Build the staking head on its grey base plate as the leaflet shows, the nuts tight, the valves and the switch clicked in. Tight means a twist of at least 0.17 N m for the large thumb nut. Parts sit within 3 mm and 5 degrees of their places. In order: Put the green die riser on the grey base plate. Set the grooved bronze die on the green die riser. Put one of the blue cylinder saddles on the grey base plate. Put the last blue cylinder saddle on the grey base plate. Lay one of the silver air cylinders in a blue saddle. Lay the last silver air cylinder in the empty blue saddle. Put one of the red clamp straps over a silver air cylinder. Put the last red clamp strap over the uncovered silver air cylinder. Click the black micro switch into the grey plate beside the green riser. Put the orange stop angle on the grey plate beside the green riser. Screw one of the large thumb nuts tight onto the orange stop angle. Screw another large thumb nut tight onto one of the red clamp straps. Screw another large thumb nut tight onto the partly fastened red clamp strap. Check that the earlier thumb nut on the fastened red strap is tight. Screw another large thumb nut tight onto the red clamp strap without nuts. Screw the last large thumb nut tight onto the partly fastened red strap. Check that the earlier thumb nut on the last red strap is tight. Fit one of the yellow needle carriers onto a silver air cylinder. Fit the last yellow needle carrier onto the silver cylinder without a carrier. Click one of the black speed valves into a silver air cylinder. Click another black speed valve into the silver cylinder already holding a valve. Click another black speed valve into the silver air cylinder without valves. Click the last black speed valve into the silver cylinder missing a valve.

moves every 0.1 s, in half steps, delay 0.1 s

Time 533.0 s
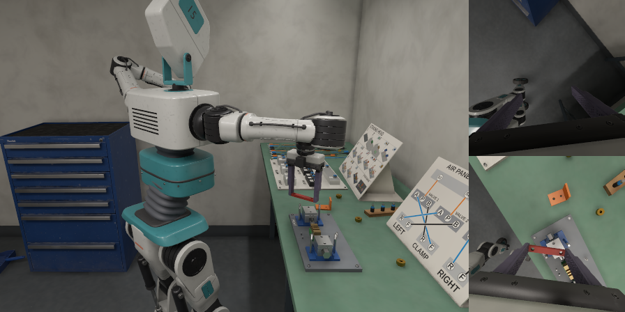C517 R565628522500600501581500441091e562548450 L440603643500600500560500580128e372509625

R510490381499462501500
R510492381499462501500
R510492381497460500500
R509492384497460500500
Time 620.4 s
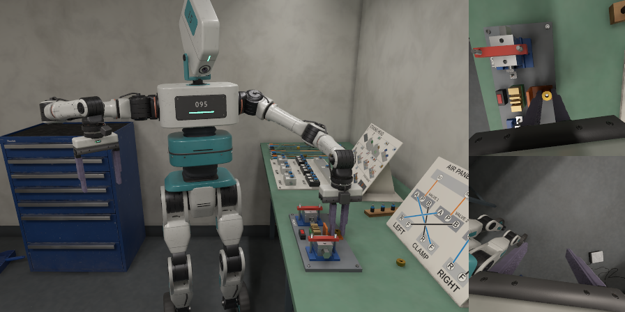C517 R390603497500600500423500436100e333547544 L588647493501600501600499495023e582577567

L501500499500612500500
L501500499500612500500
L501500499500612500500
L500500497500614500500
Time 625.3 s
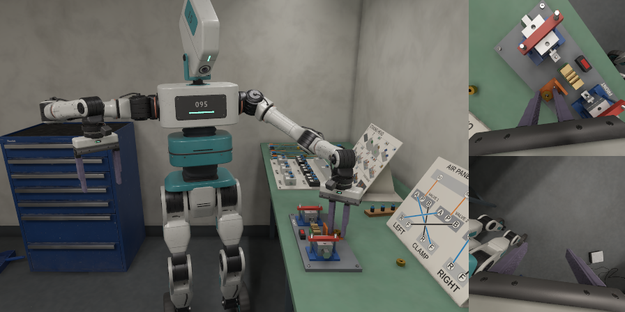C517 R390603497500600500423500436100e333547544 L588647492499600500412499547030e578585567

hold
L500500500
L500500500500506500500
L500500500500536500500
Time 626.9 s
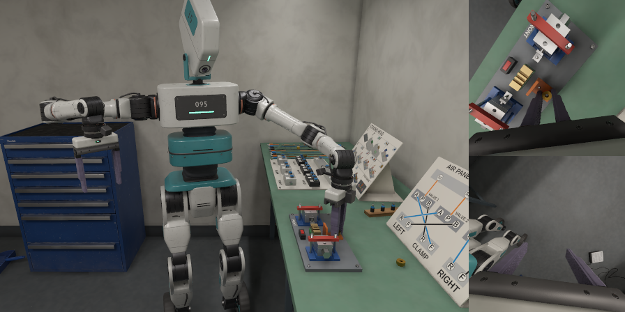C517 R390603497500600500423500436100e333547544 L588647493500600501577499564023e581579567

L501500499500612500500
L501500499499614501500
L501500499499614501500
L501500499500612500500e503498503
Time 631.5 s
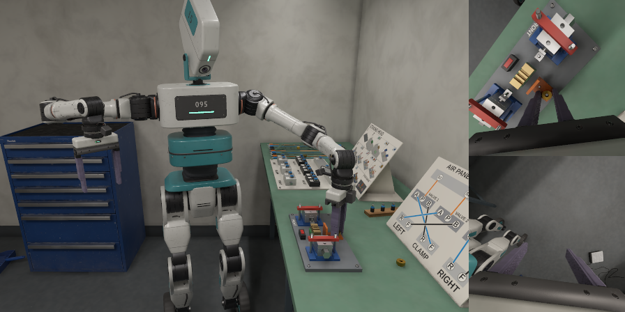C517 R390603497500600500423500436100e333547544 L588648492500600500559500581030e581579567

L500500500500468500500
hold
hold
hold
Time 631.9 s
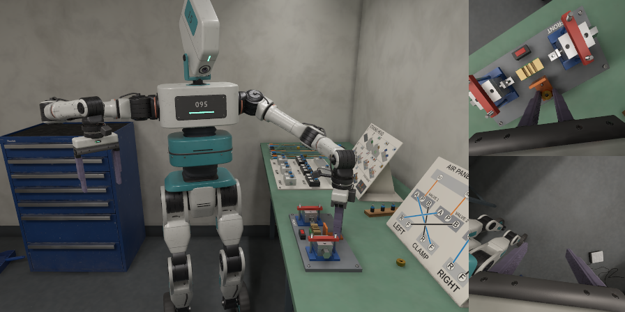C517 R390603497500600500423500436100e333547544 L588647492500600500539500592024e580581567

hold
L500500500500520500500
L500500500500556500500
L500500500500586500500
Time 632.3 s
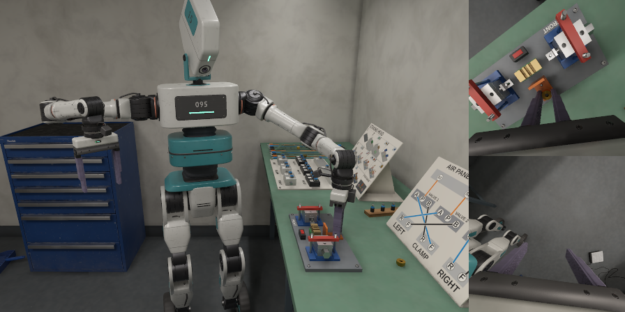C517 R390603497500600500423500436100e333547544 L588647492500600500549500587023e581581567

L500500500500604500500
L500500500500612500500
L500500500500616500500
L500500500500616500500
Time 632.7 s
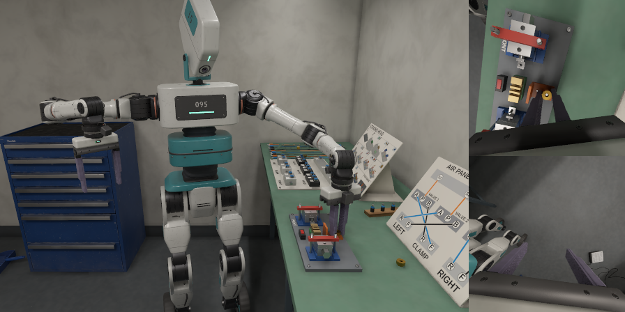C517 R390604497500600500423500436100e333547544 L588648492500600500597500526023e582578567

L500500500500616500500
L501500501500616500500
L501500501500616500500
L503500500500616500500
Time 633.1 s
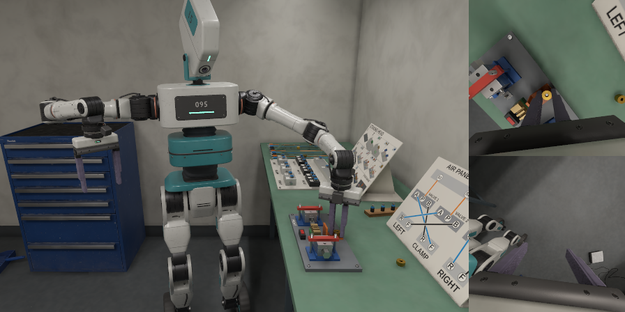C517 R390604497500600500423500436100e333547544 L588648492501600500581500441023e583576567

L503500500500616500500
L503500500500616500500
L501500499500616500500
L501500499500608500500
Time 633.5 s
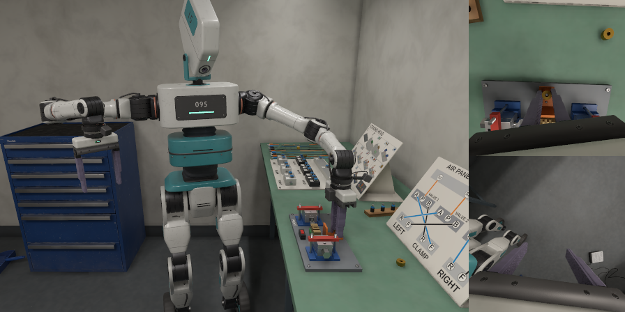C517 R390603497500600500423500436100e333547544 L588648492500600500506500400023e584574567

L501500499500598500500
L501500499499572499500
L500500500500536500500
hold
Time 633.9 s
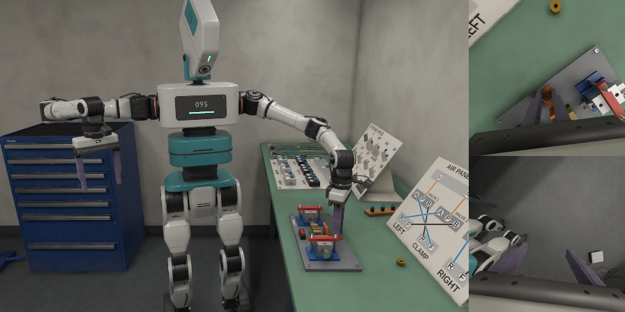C517 R390603497500600500423500436100e333547544 L588648492500600499448500414024e585572568

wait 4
L499500501
hold
hold
L497500503500522500500
L497500503500544500500
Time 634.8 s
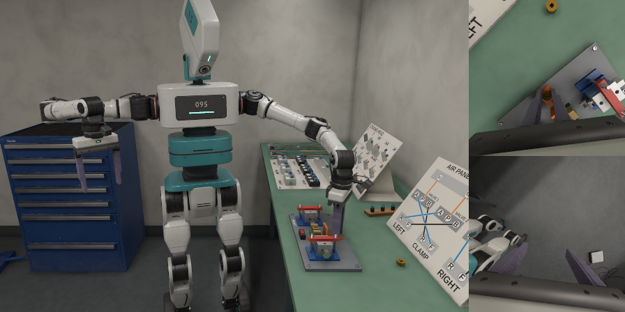C517 R390603497500600500423500436100e333547544 L588648492500600500445500416024e585572567

L499500501500552500500
L500500500500548500500
L501500499500530500500
L500500500500514500500
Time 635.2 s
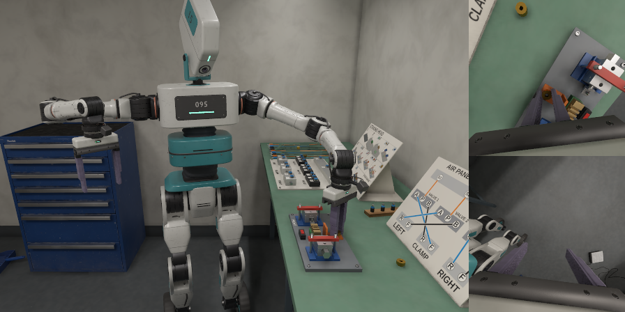C517 R390603497500600500423500436100e333547544 L588648493500600500421500439023e585572568

hold
hold
L500500500500526500500
L500500500500544500500
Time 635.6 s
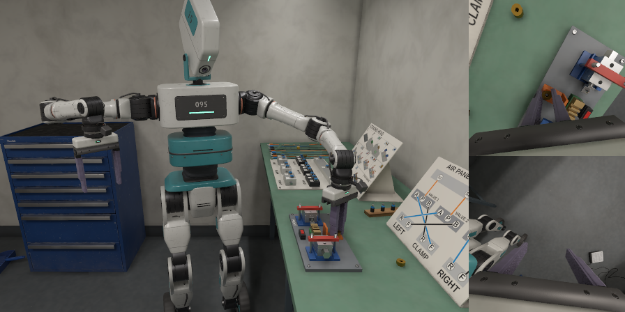C517 R390603497500600500423500436100e333547544 L588648493500600500418500443024e585572568

L500500500499532501500
L500500500499512501500
L500500500500504500500
hold
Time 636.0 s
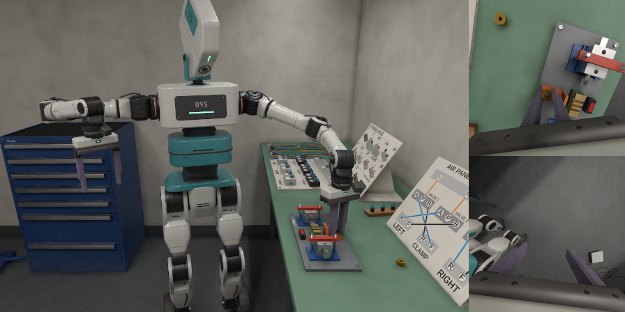C517 R390603497500600500423500436100e333547544 L588648493500600499409499459024e585571568

L499500499500502500510
L499500499500500500509
hold
hold
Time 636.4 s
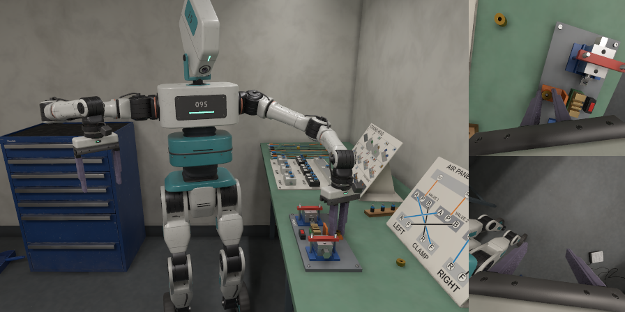C517 R390603497500600500423500436100e333547544 L588648493500600499408499460033e585571568

hold
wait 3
L501480501
L503458503500498500500
L508442512500484500500
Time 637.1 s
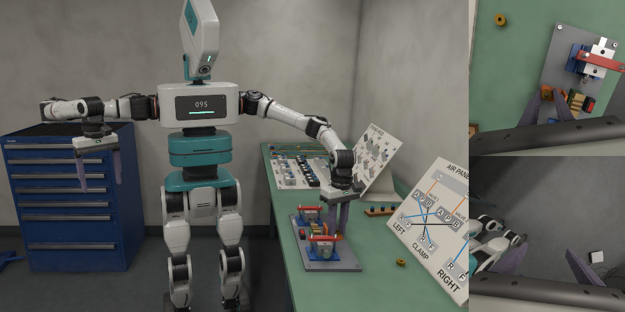C517 R390604497500600500423500436100e333547544 L588646493500600499408499460033e585571568

L518444525500468500510
L527476535500454500500
L531514539501448501500
L523526530501458501500
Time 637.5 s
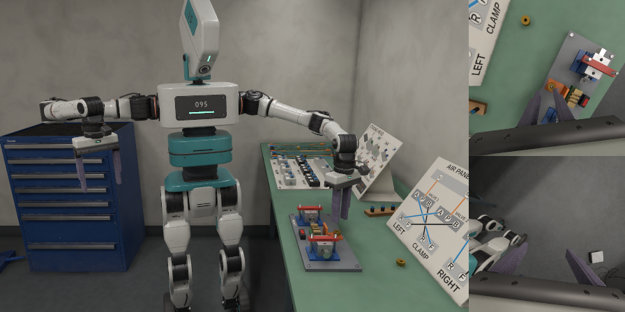C517 R390603497500600500423500436100e333547544 L591636497500600499419500441033e589567573

L513518520500472500500
L507508510
hold
L500500500501500501500
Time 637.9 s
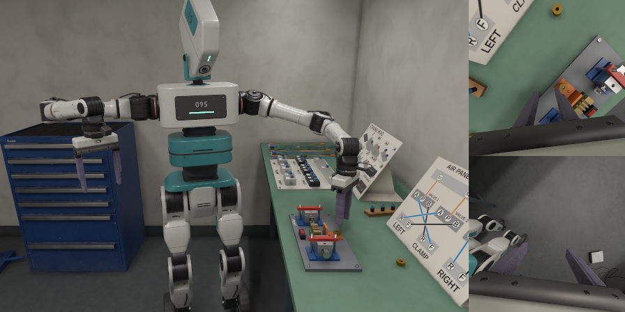C517 R390603497500600500423500436100e333547544 L595640502500600499435499424043e591568578

hold
L499500499500500500500
hold
L500500500 B506500500
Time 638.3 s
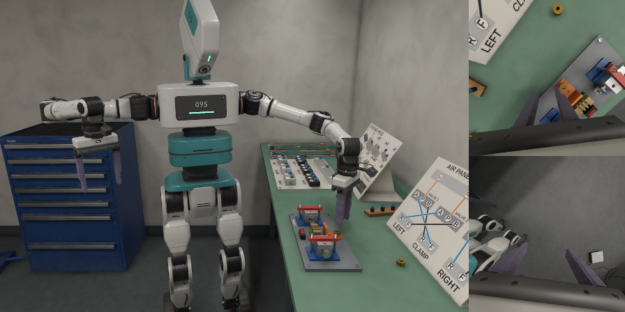C517 R390603497500600500423500436100e333547544 L595640502499600500435499424043e591568578

B517500500
B530500501
B542500501
B551500501
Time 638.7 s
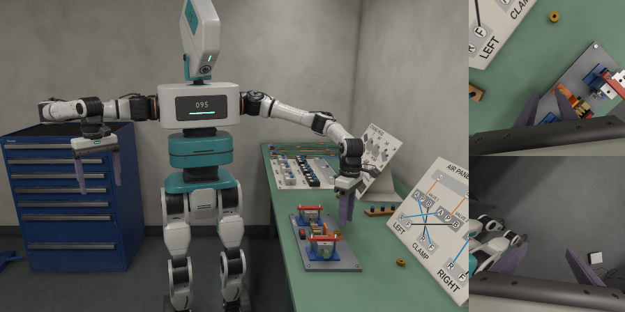C517 R391603492500600499423500436100e335547537 L596640498500600499435499424043e593568571

B557500500
B561500501
B563500501
B561500501
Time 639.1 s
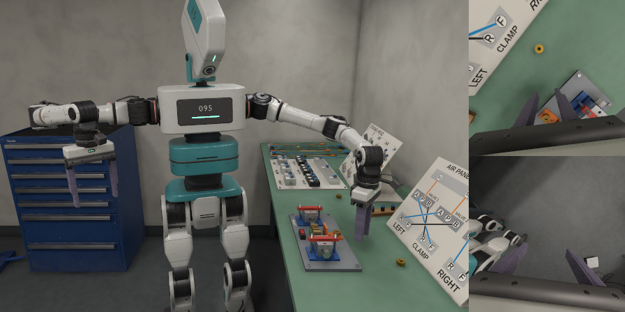C517 R398603466500600500423500436100e341547513 L603640472500600499435499424043e599568548

B557500500
B551500501
B542500501
B531500500
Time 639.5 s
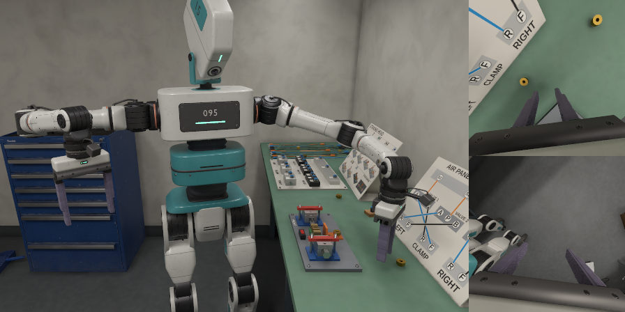C517 R404604441500600500423500436100e347547488 L609640448500600500435500424043e605568523

B520500500
hold
hold
hold
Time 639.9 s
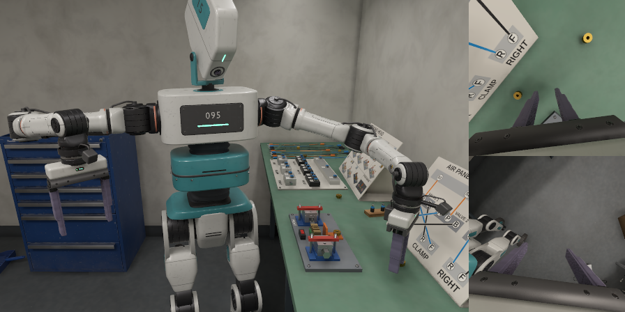C517 R407604431500600500423500436100e350547478 L612640438499600500436500424043e607568513

hold
hold
hold
hold
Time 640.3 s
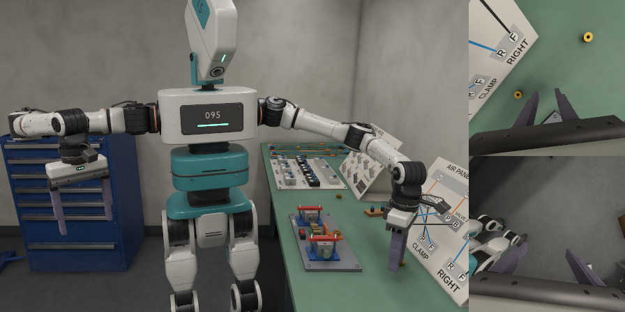C517 R407604432500600500423500436100e349547479 L612640439500600500436499424043e607568514

L508498512500486500500
L519496526500470500500
L535494546500452500500
L545494559500436500500
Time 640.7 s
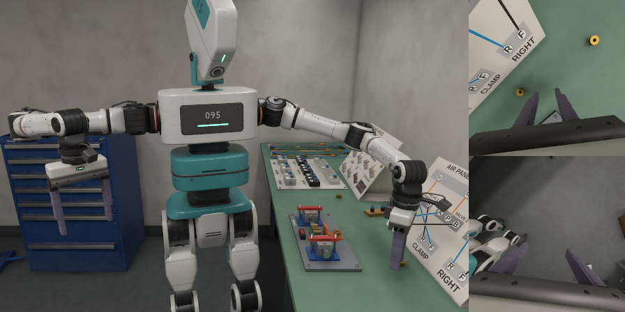C517 R407604432500600500423500436100e349547479 L613640441500600500444499417043e608567517

L545500559500434500500
L538504549501444501500
L526510533503460500500
L516514520501476499500
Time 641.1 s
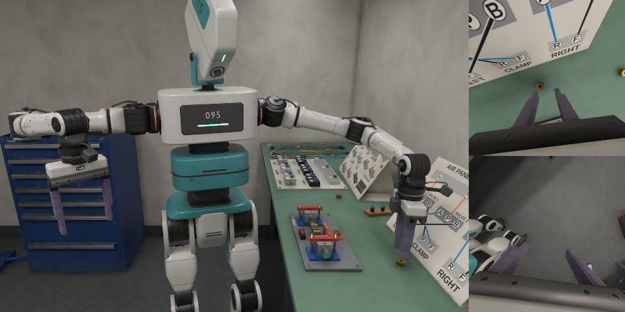C517 R407603432500600500423500436100e349547479 L623640454500600500487499401043e612565528

L507510510
hold
hold
hold
hold
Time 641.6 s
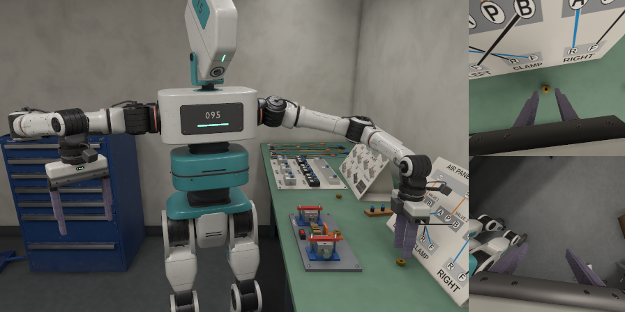C517 R407603432500600500423500436100e349547479 L625641456500600500498500400043e612565530

L500500497
hold
hold
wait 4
L503514503
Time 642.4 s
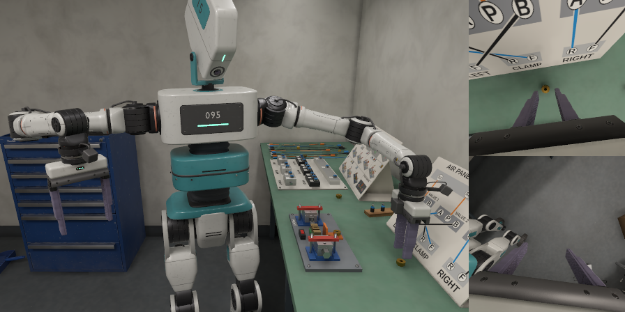C517 R407603432500600500423500436100e349547479 L625641456500600500498500400043e612565529

L504526504
L503538506500498500500
L501544504
L501536501
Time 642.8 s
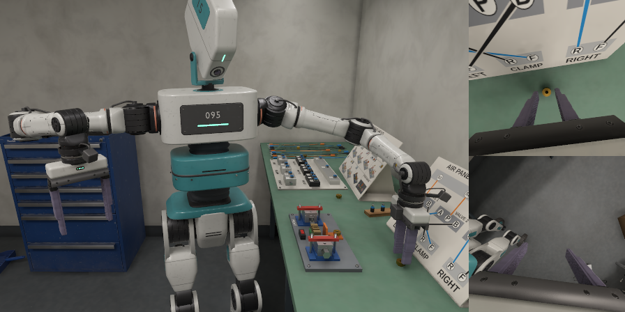C517 R407603432500600500424500436100e349547479 L625648457500600500499500400043e612566530

L500524500
hold
hold
L501500499500500500470
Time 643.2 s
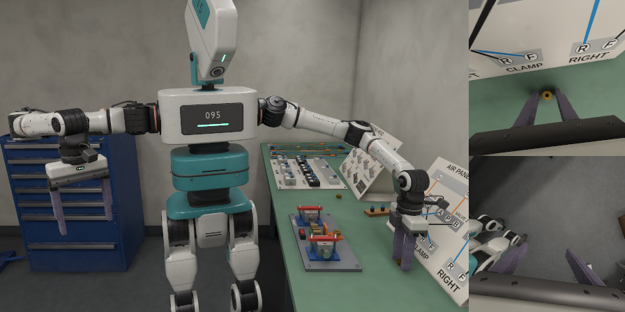C517 R407603432500600500423500436100e349547479 L625652457500600500499500400043e611568529

hold
L500500500
hold
hold
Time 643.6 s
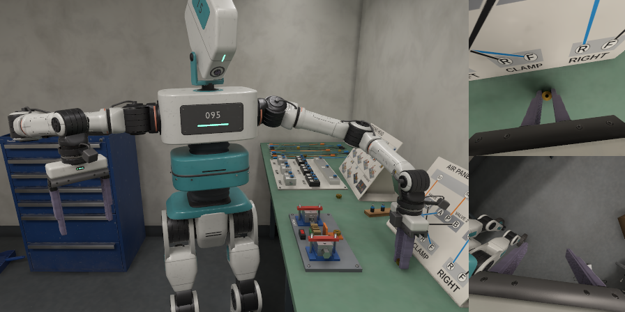C517 R407603432500600500423500436100e349547479 L626652457500600500499500400023e611568529

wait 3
L497480500500496500500
L493460501500488500500
L474448505500460500500
L454450507500428500500
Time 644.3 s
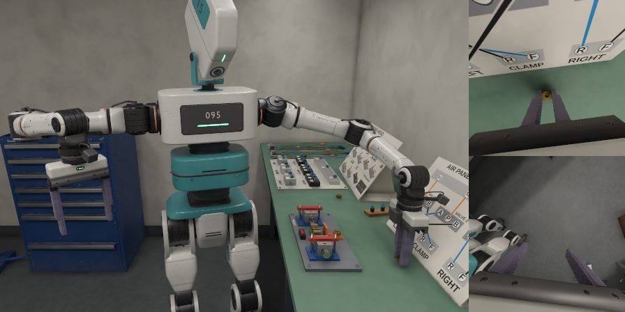C517 R407603432500600500423500436100e349547479 L625648457500600500503500400023e612567530

L445460508500412500500
L442468508500406503500
L440474509500404503500
L440476509501404501500
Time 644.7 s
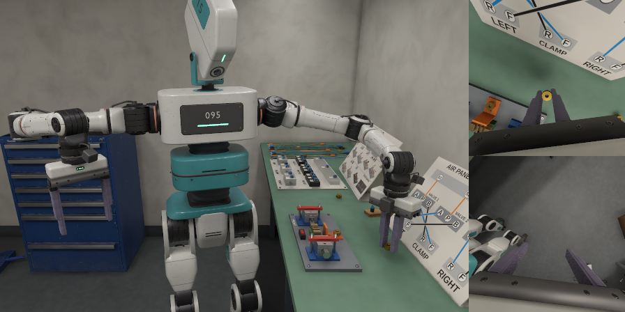C517 R407604432500600500423500436100e349547479 L614639459501600500560499420023e613564534

L440476509500404500500
L440476509500404500500
L442476508501402501500
L440478507500402503500
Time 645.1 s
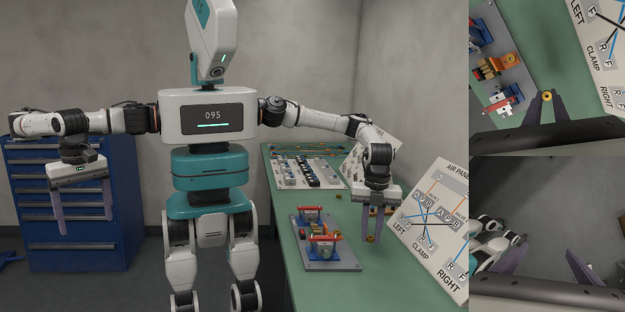C517 R407603432500600500423500436100e349547479 L600633461501600500598499480023e613563535

L440478509500404500500
L440478509500404500500e500496492
L442482508501404501500
L442488508501404501500
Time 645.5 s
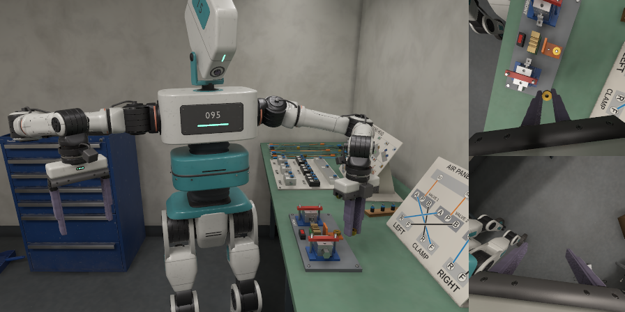C517 R407603432500600500423500436100e349547479 L587628463501600500586500551023e613563533

L440490509500404500500
L440490509500404500500
L440490509500404500500
L442492508501404501500
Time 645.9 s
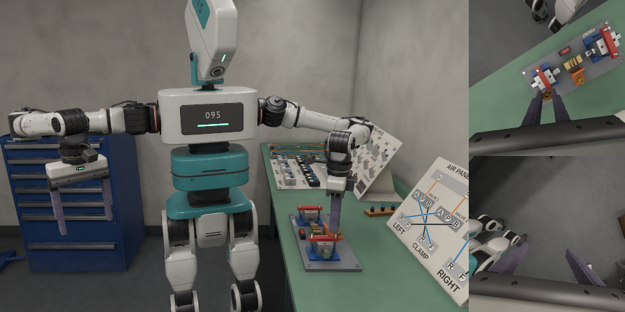C517 R407603432500600500423500436100e349547479 L574626465501600500530500595023e612566529

L446496507501410501500
L454502507500422500500
L469510505500446500500
L480514502501468501500
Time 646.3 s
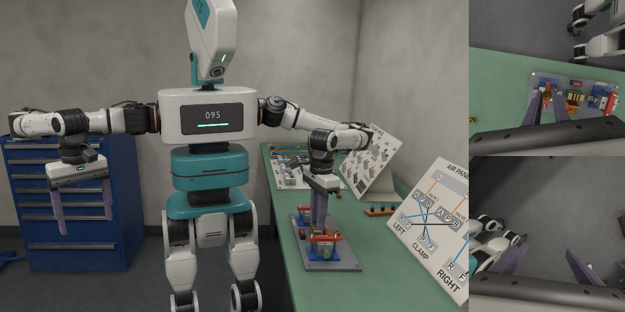C517 R407604432500600500423500436100e349547479 L562625466501600500465500594023e609570523

L490508501
L497502500499496501500
hold
L501500501
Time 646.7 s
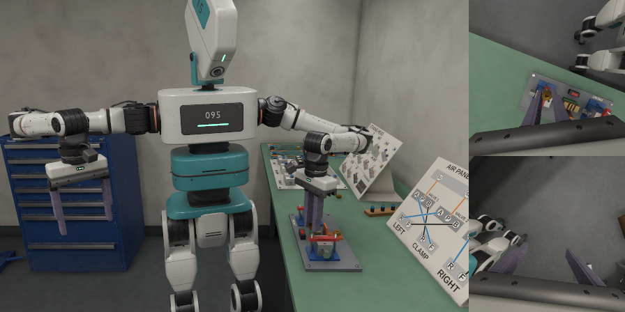C517 R407604432500600500423500436100e349547479 L560627466500600500452500588023e609572522

hold
hold
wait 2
L500514500500498500500
L500526497
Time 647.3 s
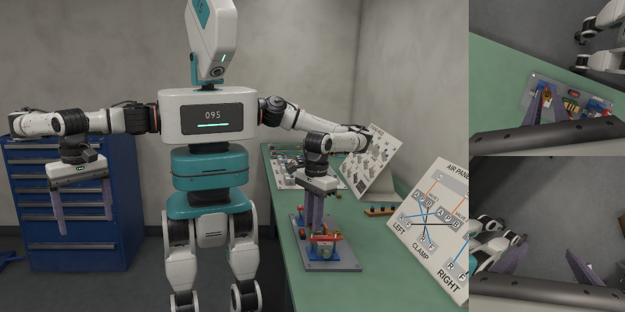C517 R407603432500600500423500436100e349547479 L560627467499600500452500588023e609572523

L499524499
L500518500
L500510500
hold
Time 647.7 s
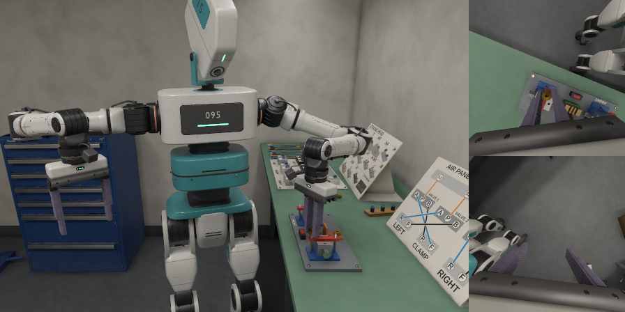C517 R407603432500600500423500436100e349547479 L560632466499600500451500587023e608573523

hold
L500502500
L500506500
hold
hold
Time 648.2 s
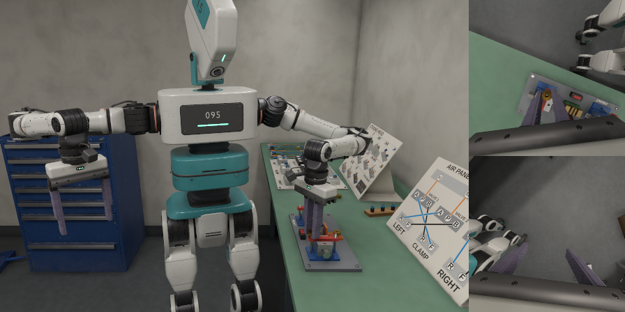C517 R407603432500600500423500436100e349547479 L560632466500600500451500587023e608574524

L499502499500534500500
L499502499500572500500
L500504497500596500500
L501504499500608500500
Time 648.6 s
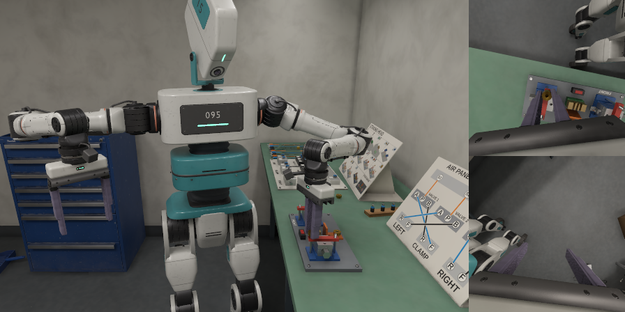C517 R407603432500600500424500436100e349547479 L560632467500600500475500597023e608573523

L500504497500612500500e506484497
L500504497500612500500
L500504497500612500500
L500504497500614500500
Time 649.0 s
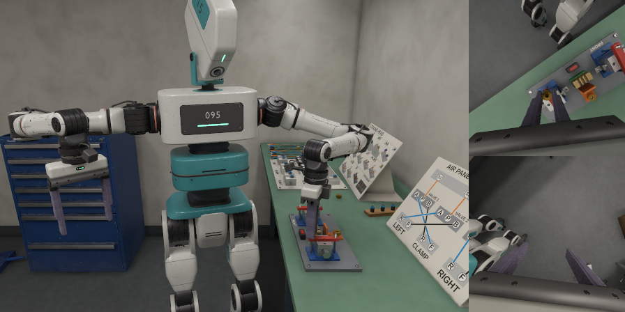C517 R407603432500600500423500436100e349547479 L560633467500600500554500584023e609570523

L500504497500614500500
L500504497500614500500
L499504496500614500500
L499504496500614500500
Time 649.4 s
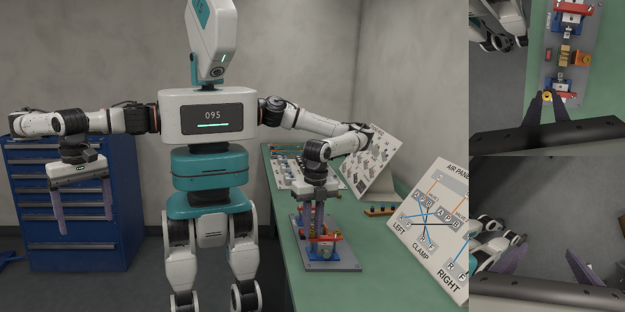C517 R407603432500600500423500436100e349547479 L560633467500600500599500515023e610569523

L499504496500614500500
L499504496499612501500
L497504497499612501500
L497504497500614500500
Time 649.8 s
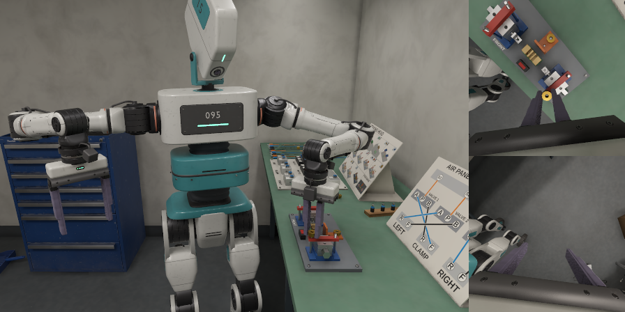C517 R407603432500600500423500436100e349547479 L560633467500600500576500435023e610568523

L497504497501614501500
L497504497501614501500e503488497
L497504497501614501500
L497504497501614501500
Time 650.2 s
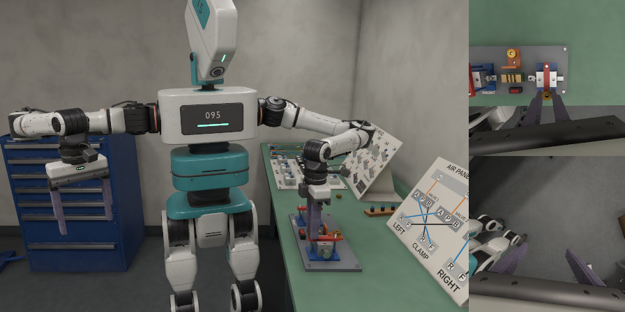C517 R407603432500600500423500436100e349547479 L560633467501600500502500400023e610566522

L497504497500614500500
L496504498500614500500
L497504500501614501500
L497504500501614501500
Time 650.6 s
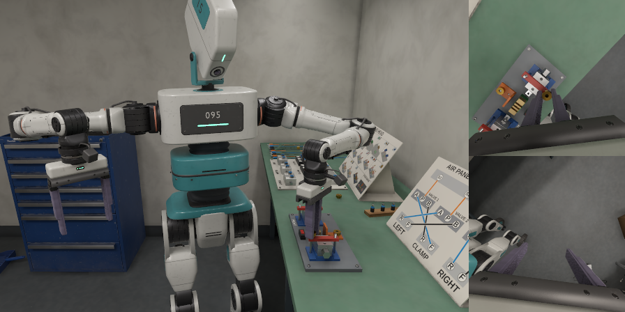C517 R407603432500600500423500436100e349547479 L560633466501600500426500433023e610565522

L499504499500612500500
L499504499500610500500
L499504499500602500500
L499504499500586500500
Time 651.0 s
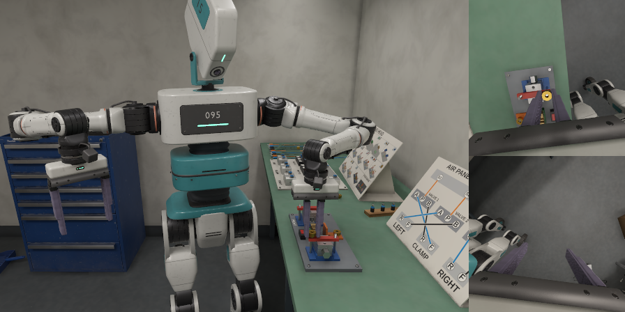C517 R407603432500600500423500436100e349547479 L560633466500600499401500511023e611564522

L499504499500552500500
hold
hold
hold
